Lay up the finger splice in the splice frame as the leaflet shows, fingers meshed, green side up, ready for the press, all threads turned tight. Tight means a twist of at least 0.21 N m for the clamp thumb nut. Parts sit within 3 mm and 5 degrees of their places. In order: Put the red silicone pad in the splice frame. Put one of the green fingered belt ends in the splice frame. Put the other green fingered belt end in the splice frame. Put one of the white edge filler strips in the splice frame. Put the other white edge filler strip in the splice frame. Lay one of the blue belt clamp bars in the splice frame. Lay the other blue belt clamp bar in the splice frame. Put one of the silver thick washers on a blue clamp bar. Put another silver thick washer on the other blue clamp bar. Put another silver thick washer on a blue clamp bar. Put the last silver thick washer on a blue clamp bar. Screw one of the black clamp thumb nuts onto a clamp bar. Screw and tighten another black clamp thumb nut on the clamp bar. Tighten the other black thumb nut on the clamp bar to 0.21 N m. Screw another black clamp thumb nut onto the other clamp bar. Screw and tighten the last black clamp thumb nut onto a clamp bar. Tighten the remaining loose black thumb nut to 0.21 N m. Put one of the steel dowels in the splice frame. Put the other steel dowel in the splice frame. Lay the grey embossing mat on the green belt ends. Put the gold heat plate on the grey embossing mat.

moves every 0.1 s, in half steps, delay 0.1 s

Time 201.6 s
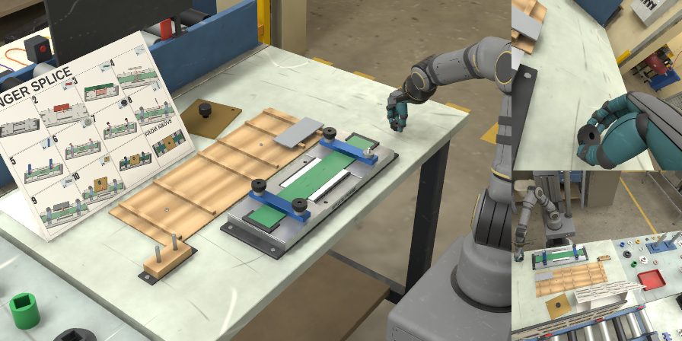C535 R580733617500600501477499597023t513521604i520557605m505556606e613651528

R506468408498470499500t500510498m500494498
R501478417497460498500t500511498i499494499
R497486428497452498500e435488430
R487484436498434499500
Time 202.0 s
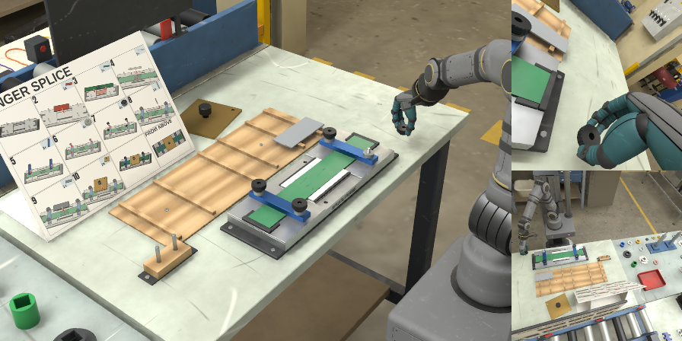C535 R581728603500600500462500592023t513521604i520556605m505556605e611646513

R473476440500414500500
R466468444501396503500
R461468448501384503500
R459472456498380503500
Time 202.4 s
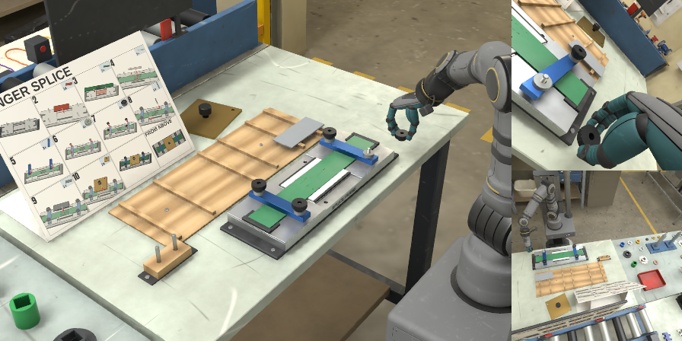C535 R576724593502600500420501560023t512521605i520556606m505556605e604646508

R460474462498378503500e590516575
R460476469499376502500e594530592
R461478472499376502500e583542603
R459480475498376499500
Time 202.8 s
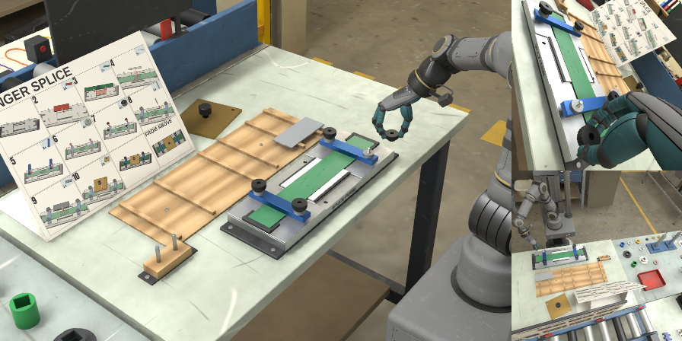C535 R570720587501600501400500506023t512521605i520556606m505556605e614647516

R458484477498378499500
R457488479498378499500
R456492480498380499500
R461502483498392499500
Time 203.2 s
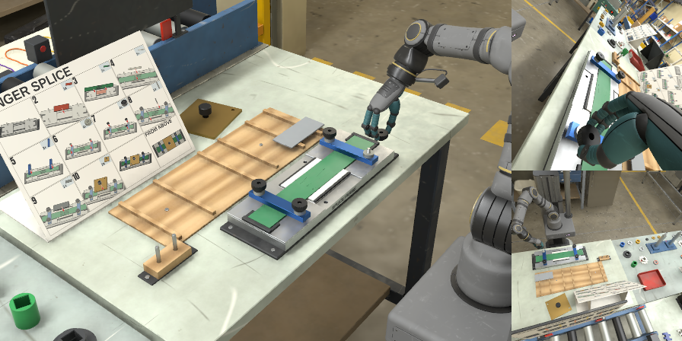C535 R562717583500600501424501435023t512521605i520556606m505556605e621658537

R466510487498408499500
R476518490498436499500
R485522493500462500500
R493518496500482500500
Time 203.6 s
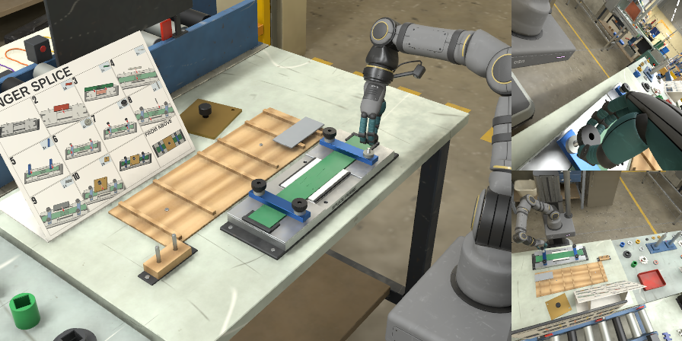C535 R558719582501600500455500411023t512521605i520556606m505556605e616664546

Rt502511497i499494498
hold
hold
hold
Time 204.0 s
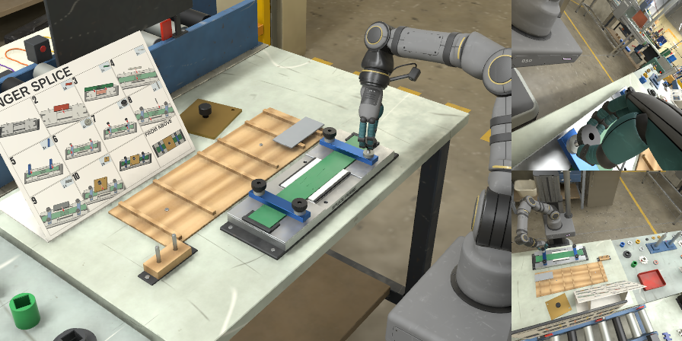C535 R558721581501600500460500408023t513521604i520556605m505556605e615665547

hold
R499502502
R498504503
R496506502
R497508501
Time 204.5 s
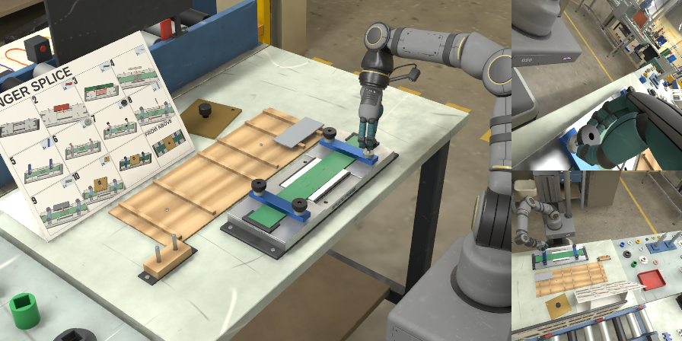C535 R557721581501600500460500408023t513521604i520556605m505556605e615666548

R500510500
R500510500
R500510500
R500510500t500511497
